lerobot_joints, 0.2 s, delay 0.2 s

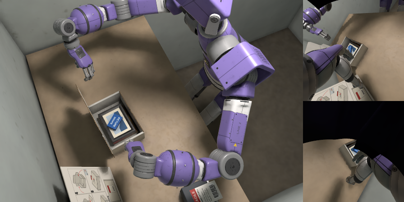R joints 80 38 -40 74 88 -98 -93, 546 -215 987, 25 -1 -97, -43 90 -12, 60, tips 15 11 124, 21 86 126, 4 86 125, -12 87 122. L joints 67 52 -32 94 91 -92 -79, 491 257 987, 25 7 -97, 23 97 12, 87, tips 15 6 124, 21 -96 125, 4 -95 125, -12 -96 122. Torso joints 466. Base. Camera 548 552 2092, -18 -41 -90, -91 41 0
{"right_j1.pos": 80.0, "right_j2.pos": 38.0, "right_j3.pos": -39.8, "right_j4.pos": 74.2, "right_j5.pos": 88.2, "right_j6.pos": -98.3, "right_j7.pos": -93.4, "right_grip.pos": 62, "right_thumb_x.pos": 15.4, "right_thumb_y.pos": 11.2, "right_thumb_z.pos": 124.4, "right_index_x.pos": 20.7, "right_index_y.pos": 85.7, "right_index_z.pos": 125.7, "right_middle_x.pos": 4.2, "right_middle_y.pos": 86.1, "right_middle_z.pos": 125.3, "right_ring_x.pos": -12.5, "right_ring_y.pos": 86.9, "right_ring_z.pos": 121.8, "left_j1.pos": 67.3, "left_j2.pos": 51.8, "left_j3.pos": -32.2, "left_j4.pos": 93.6, "left_j5.pos": 91.3, "left_j6.pos": -91.7, "left_j7.pos": -79.5, "left_grip.pos": 90, "left_thumb_x.pos": 15.2, "left_thumb_y.pos": 6.3, "left_thumb_z.pos": 124.2, "left_index_x.pos": 20.5, "left_index_y.pos": -95.6, "left_index_z.pos": 125.5, "left_middle_x.pos": 4.1, "left_middle_y.pos": -95.1, "left_middle_z.pos": 124.9, "left_ring_x.pos": -12.3, "left_ring_y.pos": -95.8, "left_ring_z.pos": 121.7, "t1.pos": 465.6, "forward.pos": 0.0, "left.pos": 0.0, "turn_left.pos": 0.0}

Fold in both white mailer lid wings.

{"right_j1.pos": 88.4, "right_j2.pos": 29.1, "right_j3.pos": -45.4, "right_j4.pos": 67.3, "right_j5.pos": 82.1, "right_j6.pos": -100.5, "right_j7.pos": -111.0, "right_grip.pos": 66, "right_thumb_x.pos": 15.4, "right_thumb_y.pos": 7.2, "right_thumb_z.pos": 124.4, "right_index_x.pos": 20.7, "right_index_y.pos": 86.1, "right_index_z.pos": 125.7, "right_middle_x.pos": 4.2, "right_middle_y.pos": 85.9, "right_middle_z.pos": 125.6, "right_ring_x.pos": -12.5, "right_ring_y.pos": 86.6, "right_ring_z.pos": 121.8, "left_j1.pos": 79.6, "left_j2.pos": 41.3, "left_j3.pos": -39.4, "left_j4.pos": 84.5, "left_j5.pos": 84.1, "left_j6.pos": -98.2, "left_j7.pos": -97.0, "left_grip.pos": 71, "left_thumb_x.pos": 15.2, "left_thumb_y.pos": -3.1, "left_thumb_z.pos": 124.2, "left_index_x.pos": 20.5, "left_index_y.pos": -86.7, "left_index_z.pos": 125.2, "left_middle_x.pos": 4.1, "left_middle_y.pos": -86.0, "left_middle_z.pos": 125.0, "left_ring_x.pos": -12.3, "left_ring_y.pos": -86.9, "left_ring_z.pos": 121.6, "t1.pos": 465.6, "forward.pos": -0.1, "left.pos": 0.0, "turn_left.pos": 0.0}
